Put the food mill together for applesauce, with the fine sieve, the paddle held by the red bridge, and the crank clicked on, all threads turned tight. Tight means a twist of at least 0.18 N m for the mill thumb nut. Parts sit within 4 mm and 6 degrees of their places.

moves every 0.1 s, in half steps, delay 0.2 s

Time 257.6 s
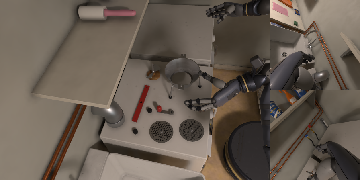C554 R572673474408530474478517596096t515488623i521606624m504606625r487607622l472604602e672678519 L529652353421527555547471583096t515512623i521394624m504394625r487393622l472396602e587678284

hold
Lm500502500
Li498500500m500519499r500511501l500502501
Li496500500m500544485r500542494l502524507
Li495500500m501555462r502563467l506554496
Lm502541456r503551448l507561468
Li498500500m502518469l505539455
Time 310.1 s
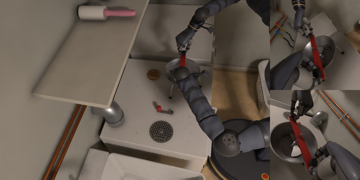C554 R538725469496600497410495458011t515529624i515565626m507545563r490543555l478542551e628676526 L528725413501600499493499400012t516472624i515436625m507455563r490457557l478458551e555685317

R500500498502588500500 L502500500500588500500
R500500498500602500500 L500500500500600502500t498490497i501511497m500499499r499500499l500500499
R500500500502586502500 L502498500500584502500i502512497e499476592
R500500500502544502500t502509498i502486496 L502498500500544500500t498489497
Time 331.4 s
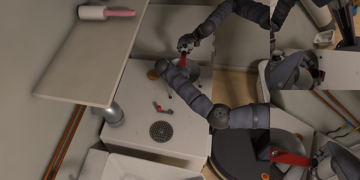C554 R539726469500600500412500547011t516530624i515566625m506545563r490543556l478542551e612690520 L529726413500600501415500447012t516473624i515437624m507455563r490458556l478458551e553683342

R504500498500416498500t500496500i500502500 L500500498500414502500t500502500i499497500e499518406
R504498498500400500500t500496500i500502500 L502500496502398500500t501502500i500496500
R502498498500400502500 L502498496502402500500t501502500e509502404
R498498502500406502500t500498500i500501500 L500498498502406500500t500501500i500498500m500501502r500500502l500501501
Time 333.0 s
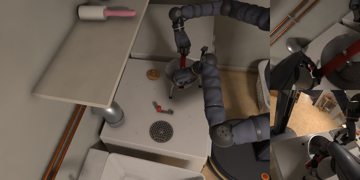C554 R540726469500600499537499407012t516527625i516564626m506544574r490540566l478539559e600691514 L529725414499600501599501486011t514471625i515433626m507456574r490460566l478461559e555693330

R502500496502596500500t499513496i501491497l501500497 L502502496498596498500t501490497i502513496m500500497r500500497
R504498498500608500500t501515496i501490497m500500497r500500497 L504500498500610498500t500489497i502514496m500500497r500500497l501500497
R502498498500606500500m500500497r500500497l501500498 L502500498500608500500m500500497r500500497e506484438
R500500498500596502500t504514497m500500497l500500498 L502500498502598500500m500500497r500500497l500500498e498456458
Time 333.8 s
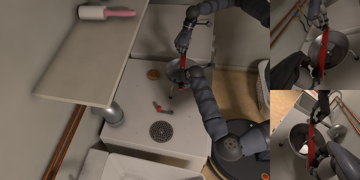C554 R539726468501600500437501422011t514529624i516564624m506544568r491540561l479539555e622684524 L529726413499600499537499407010t515470623i515435625m507456568r490460560l479460554e555685313

R504500500502590500500i501487496m500500497r499501498l500501498 L500500500500590498500i502513497m500500497l500499498
R504500500502592500500 L500500500502592500500
R502500500502598500500i502488497m500501498l500501499 L502500500500598500500m500499498r500499499l500499499
R502500500502606500500t504510497i502489497r500501499 L502500500500606502500i501512497e493476608
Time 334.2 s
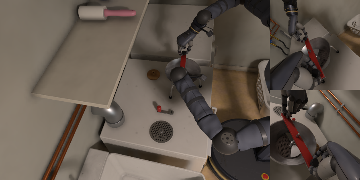C554 R540726468501600500403501475010t515530624i515566625m507544565r490540558l479541552e625683525 L529726413500600499473499404011t516471624i515435625m507456565r490459557l478459552e554687321

R502500500502584500500t501505499i501494499 L502500502500582500500t500494499i501506499
R504498500502540500500t499500500i499500500m500499501r500500501l500499500 L502498502500538500500t500499500i500499500m500501501r500501501l500501500
R504498500502480500500t499498500i499501500r500499501 L502500500500480502500t499501500i500497500
R504500500502426498500t500497500i500502500 L502500500498426504500t499501500i500496500
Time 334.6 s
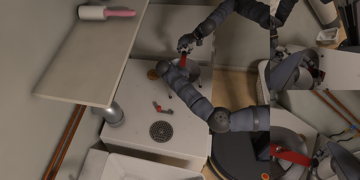C554 R539726468500600499409500542011t516530624i515566625m506545563r490541557l478541551e613690520 L529726413500600500418501443012t516473624i515436625m507455563r490458556l478458551e553684340

R504500500502402498500t500496500i500503500 L502500498498402502500t499502499i500495500e503514396
R502498500500400500500 L502498498502400500500t500502499
R498498502500404502500 L500498498502404500500t501502499
R498498502500408502500t500497500m500500503r500500502l501500502 L500500500502410500500t500502500i500498500m500500503r500500502l500500502
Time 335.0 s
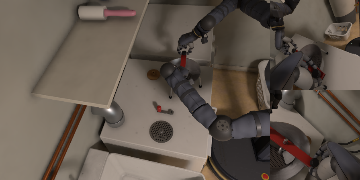C554 R540726468501600500400501504015t515527624i515570625m507544564r490540557l478540552e621686524 L529726414499600499446499416017t515476624i515432625m507456564r490460557l478459551e553686329

R498500504500412502500t500497500m500500506l501499503 L498500500502412500500m500500506r500500504l501501503e506478450
R498500502498414500500t500497500i500501500m500500506r500501505 L500500500502412500500t500501501m499501507r500501504l501501506e506494468
R498500500498412500500m500500506r500499504l500499505 L502500500502412500500i500499500m499500506r500500506l501501505e508536496
R498500500500408500500m500500502 L502500500500410500500m500500504e508560522
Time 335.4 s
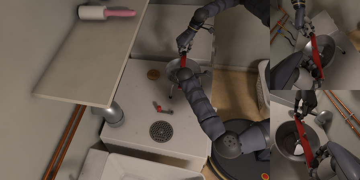C554 R540726468500600501420501440019t515524624i515571625m507544566r490540559l479540553e625683525 L529726413500600499512499401020t515478623i515429625m507456567r490460559l478460553e555684314

R500500500500402500500m500500502r500500502 L498500500500402500500l500500502
R500500500500396500500t500503500i500496500m500500503r500501503l500500502 L498500500500394500500t500496500i500504500m500500502r500500502l500500502
R500500500500390500500t501511500i501489500 L500500500500390500500t500488500i500511500
R500500498500396500500t500511500i501489500e412510451 L500498500500396500500i500511500
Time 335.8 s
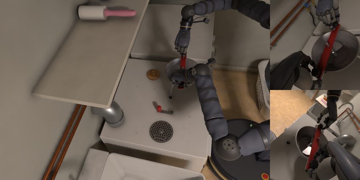C554 R540726468501600500476500403021t515522624i515572625m507544571r490539563l478539558e614688521 L529726413500600500572500430021t515478624i515428625m507457573r490460565l479461558e556692317

R500498498500434500500t500501500i501500500 L500500498498432500500t500500499i500502499
R500500496502484500500t500503498i501499498m500500499r500500499l501500499 L502500496496482500500t501499498i501504497m500500498r500500498l500500498
R502500496502542500500t499509497i501493497m500500497r500500497l501500497 L502500496498542500500t502492497i502509497m500500497r500500497l501500497
R502500498502588500500t500512497i501491497 L502500498498588500500i501511497m500500497
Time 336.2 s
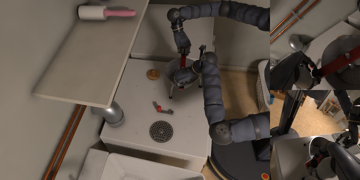C554 R540726469500600499542499409013t516526625i515565626m507544574r490540566l478539559e599691513 L529726414500600501600501491011t515471625i515433626m506457574r491460566l479461560e555694331

R504498498502606500500t501514497i501491498m500500497r500500497e590480549 L504500498500608500500t500490497i501512497m500500497r500500497l501499497
R504498498500608500500t503514497i501491498m500500497r500500497l501501498 L502500498500610500500i501512497m500500497r500500497
R502500498500602502500i501490498m500500497l501501498 L502500500502602500500t500490498i502513497m500500497l500500498e500460450
R502500500500596502500i501489497m500500497r500500497l500501498 L502498500502596500500m500500497r499500497l500500498e492430466
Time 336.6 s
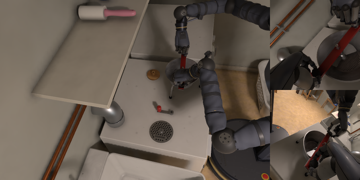C554 R539726468500600501492501400012t514527624i516563624m507544571r490540563l479539556e610689519 L529726413500600499583500444010t516470623i515433625m506457571r491460563l479461556e556693320

R504500500500592502500t504513497m500500497l500500498 L502498500502590500500i502512497m500500497l500500498e492444488
R504500498500588500500m500500497r500501497l500500498 L500500500500586498500
R504500498500588500500 L500500500500588500500t501489497m500500497r500499498l500499498
R504500498500590500500m500500497l500501498 L502500500502590500500
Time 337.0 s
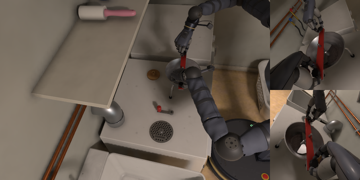C554 R539726468500600501428501430011t514528624i516564625m507544567r490540559l479540554e624683525 L529726413499600499525500403010t515470624i516434625m506457567r490460559l479460554e555683313

R504500498500592502500t505511497m500501498r499501498 L502500500502592500500
R504500498500598502500 L502500502500598500500i501511497m500499498r500499499l500499499
R504500498502606500500 L502500502498606500500e495482608
R504500498502590500500m500501499r500502499l500501500 L504500502500590500500
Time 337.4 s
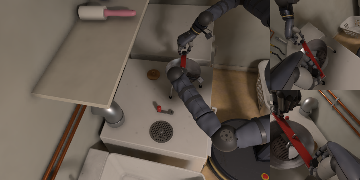C554 R539726468501600500401501489011t514529624i515565625m507544564r490541557l479541552e624684525 L529726413499600500460500408010t516471624i516435625m506457564r490459558l479459552e554686323

R502498496502548502500 L504500502500548500500m500499500r500499499
R504498496
R504498496500502500500
hold
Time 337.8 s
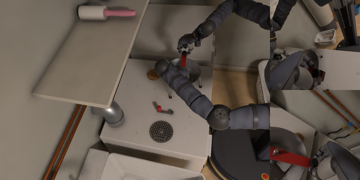C554 R539726469500600500411500546011t516529624i515565625m507545563r490543556l478542551e612690520 L529726413500600501416501446011t517472624i515436625m506455563r490458557l478458551e553683341

hold
R506498496t501506499i501493498 Lt499493498i501505499
R508498496500492500500t500501500i500499500 L504498502500492500500t500499500i500501500
R506500496500452500500t500498500i500501500 L504498502500454502500t500501500i500499500
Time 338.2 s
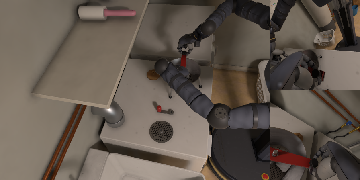C554 R540726469500600500412500547011t516529624i515565625m507545563r490543556l478542551e612691520 L529726413500600500416500446012t517472624i515436625m506455563r490458556l478458551e553683341

R504500498500412498500t500496500i500501500 L502500500498412502500t500502500i500497500e499512406
R506498498500398500500t500495500i501502500 L504500496500398500500t500503500i500495500
R504496498498402502500t500496500i501502500 L504498496502402500500
R500498500498408502500 L500500498502408500500e509486424
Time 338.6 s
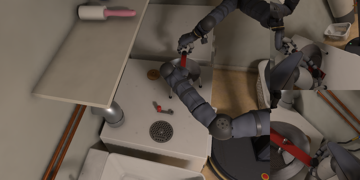C554 R540726468502600500400502506016t516527624i514570626m507545563r490543556l478542551e620687523 L529726414499600499445499416016t516476624i515434625m506455563r490458556l478458551e553684331

R498500502500412502500 L498500500502412500500t500501500i500498500m500501505r500502503l500500503
R498500502500416502500t500498501m500499505r500498504l501498502 L500500500502416500500t499501500i500498500m500502507r500502506l500501503
R498498502498416500500m500498507r500499503l500499503 L502500500502416500500m500502508r500501505l501502506e506508478
R500498500498414500500t500498500i500501500m500498507r500498507l501498506 L502500500500416500500t499501500i500499501m500500506r500500503l500501503e506544504
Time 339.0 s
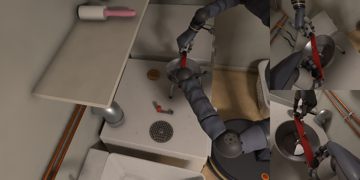C554 R541726468501600501418501442019t515524624i515571625m507545563r490543556l478542551e626682526 L529726413500600500510500400019t516477624i515430625m506456566r490459558l478458552e555682315

R500500498500410500500m499500506r500499504l500500504 L500500500500410500500t499501500m500500504r500500502l500500503e506560524
R498502498500402500500m499500505l500500502 L498498500500400500500i500499500r500500502l500500502
R498500500500394500500t500506500i500494500r500499504l500499503 L498500500500394500500t500494500i500506500m500500502r500500504l501501503
R500500500500390500500t500511500i500488500m500500502 L498500502500390500500t500488500i501512500
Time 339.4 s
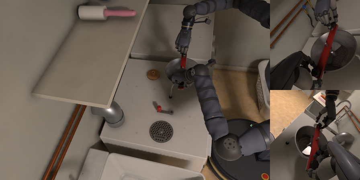C554 R541726468501600501470501405021t515522624i515572625m506543572r490541562l478540557e618686523 L530726413500600500568500427021t515478624i515428626m507457573r490460563l478460557e556688315

R502500498500402500500t500511500i500488500 L500500500500402500500i500509500
R500500496500444500500t499502499i500499499 L502500498498442500500t500500499i500503498m500500499r499500500
R500500496502496500500t499505498i501498498m500500498r500501498l501501498 L502502496498494500500t501497498i501506497m500500497r500500497l500500498
R500502494502554500500t498511496i501493496m500500497r500500497 L502502494498552500500t502492497i502512496e500492456
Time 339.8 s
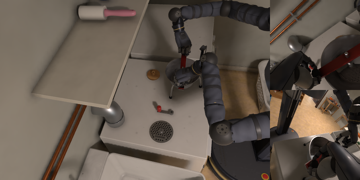C554 R540726468500600499541499409012t517526625i515563626m506543574r490540566l478539559e601691514 L529726414499600501599501490010t515470625i515432627m507457574r490460566l479461560e555691329

R502500496502594500500t499512497i501492497m500500497r500500497l501501497e576484545 L502500494498594500500t501491497m500500497r500500497l501500497
R502500498502606500500t500515496i501491497m500500497r500500497 L502500496498610500500t499489497i501513497m500500497r500500497
R502500498500606500500t502512497i501493498m500500497r500500497l500500498 L502500498500608500500m500500497r500500497l501499498e506484438
R500498500500598502500t502509498i500494499m500500497r500500497l500500498 L500500498500600500500m500500497r500500497l500500498e500458456
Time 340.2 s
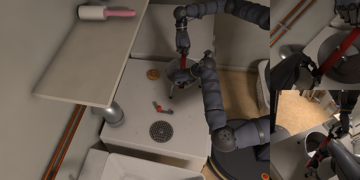C554 R540726468501600501497501400011t515527624i516562624m506544571r490540563l479540557e607690518 L529726414500600500586500449009t517469623i516434625m507457571r490460563l479461557e555690323

R500500500500590502500t502507499i500495499m500500497r500500497l500500498 L498500498500592500500i502513496m500500497r500500497l500500498e496450476
R500500502500586502500t502508498i501492498m500500497l500501498 L498498498502588498500m500500497l500500498
R500500502500586500500t502509498i501490497m500500497r500501497l500501498 L498498500502586498500m500500497r500499497l500499498
R500502504500588500500t502509498i502488496m500500497l500501498 L496500502502588500500
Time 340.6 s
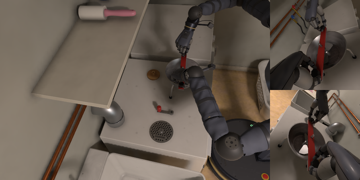C554 R541726468500600501433501426009t516530623i516564625m506544568r490540559l479540554e623684524 L530726413499600499531499405009t517469623i515435625m507457567r490460559l479460554e555683313

R500502504500590500500t502508498i501487496m500500497l500501498 L498500502500590500500m500499498l500499498
R502502506500592500500t502507498m500501498r499501499 L500500502500592500500
R502502506500598500500i501488496 L500500504500598500500t498489497m500499498r499499499l500499499
R502502504502608498500m500501499r499501499 L500500502500606500500e493480608
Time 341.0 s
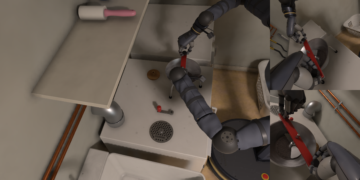C554 R540726467500600500402500481007t516532623i516564625m506544564r490541557l478541552e626683525 L529726413499600500467499406009t516470623i516435625m507456564r490459557l479459552e554686320

R502500504502588500500t501504499i501494498 L502498502500586498500t500494499i501505499m500500499r500499500
R502498502502544500500t500501500i500501500m500499500r501500500 L504498502500542498500t501500500i500499500m500500501r501501501l500501500
R504498502502488498500t500499500i500502500m500499501 L504498502500486500500t501501500i500497501
R504500500502432498500t500498500i500503500 L504498502498432502500t500502499i500495500
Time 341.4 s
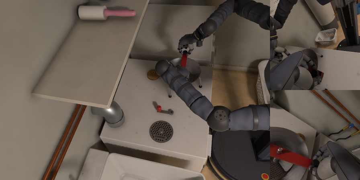C554 R540726468499600499410500544008t517531623i515564624m506545563r490542556l478542551e614691521 L529726413500600500417501445010t516471624i516437624m507455563r490458556l478458551e553683340

R504500500502402498500t499496500i500504500 L504500500498402502500t500502499i500495500e503512396
R502498502500400500500t499496500i500504500 L502500498502400500500t500502500i500497500
R498498502498404500500t499496500 L500498498502404500500t500503500m500501501l500500501
R496500500498410502500t499496500m500500503r500498502l500499501 L498500500502410500500t499503501i499498501m500501505r499501502l501502502
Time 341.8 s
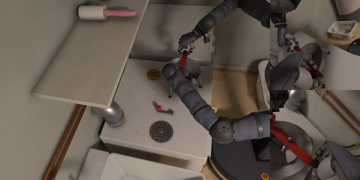C554 R541726468501600501400501497013t517528624i515568624m506544563r491542557l478542551e622686524 L530726414499600499453499412015t516474623i516432624m507455564r491460557l478459551e553685329

R496498500498414502500t499497501i500501501m500500506r499499506l501497503 L498498500502416500500t499503501i499498501m500500506r499499505l501501505e504470454
R498498502498416500500t499497501i500501501m500500506r499499506l500498505 L502500500502416500500i499498500m500500506r499499505e504484470
R498498502498414500500m500500505 L502500500502414500500m500500504r500500503e506526492
R498500500500410500500m500500502r500500502l500500503 L498502500502410500500r500500502l500500502e508560512
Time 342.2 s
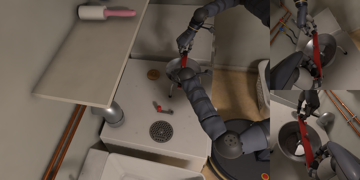C554 R541726468501600501423501436019t516523624i515571625m506544568r490540560l479540553e626683525 L530726413499600499517499401020t516477624i515429626m507456569r490460561l479461555e555682315

R498502498500402500500m500500502r500500502 L496500498500402500500e504552532
R500500498500396500500t500501500i500498500m500500504r500500503l501500503 L496500498500394500500t500497500i500499500m499500503r500500503l500500503
R500500498500392500500i500489500 L498500498500390500500t500488500
R500500498500392500500t499504499i500497499m500500502 L500500498500392500500t500496499i500504499m500500502
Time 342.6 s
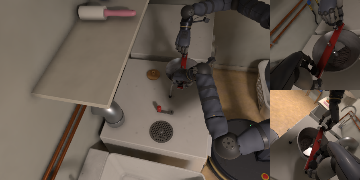C554 R541726468500600500482500402022t516521625i515571625m506544571r490540564l478539557e616688522 L530726414500600500576500435022t515478625i515426625m507456572r490459563l478461558e556690316

R500500498500426500500t500509498i501495498m500500498r500500499l500500499 L500500498500426502500t500494498i501509499m500500498r500500499l501500499e496500564
Rt500514497i501494497m500500497r500500497l500500497 Lt500493497i501514498m500500497r500500497l501500497
R502500498502528498500t500515497i501492498m500500497l501500497 L502498498498524500500t501491497i502513497m500500497
R502498496502574498500t500514497i501492498m500500497r500500497e556488534 L506498498498566498500t500492498i501513497m500500497r500500497l501500497
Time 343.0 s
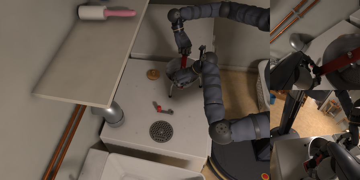C554 R540726468500600499543499410015t516524624i516564624m507544573r490540565l479539558e600692513 L529726414499600501600501492012t515470623i515429625m506457573r490460565l479461559e555693331

R504498496502600500500t502515497m500500497r500500497l501501498 L506498498500586500500t500493498m500500497r500500497
R506500496502606500500m500500497l500500498 L506498500502590500500m500500497l500500498
R504500498502606502500m500500497r500500497l500500498 L506500502500590500500t501492498m500500497r500500497l500500498
R502500498500604502500t505514497m500500497l500500498 L504500502500590500500i502513497m500500497l500500498
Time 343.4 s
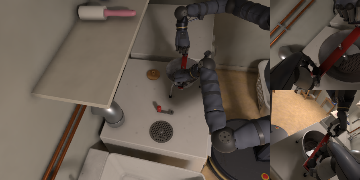C554 R540726468501600501490501400012t513526624i516561623m507544569r490540561l479540555e609690518 L529726413499600499586500449009t515467623i515431625m506457569r490460561l479461555e555691322

R502500496498598502500m500500497r500501497l500501498 L504498502502586498500t502491498m500500497r500499497l500499498
R504500494498592502500t506514497m500500497l500501498 L504498502502580498500m500500497l500499498
R504498492500590502500m500500497r500501498 L506500502502578498500t503489497m500499498
R504500492500590502500t507514497m500501498r500501498l500501499 L506500502502578498500i502511498m500499498r499499499l500499499
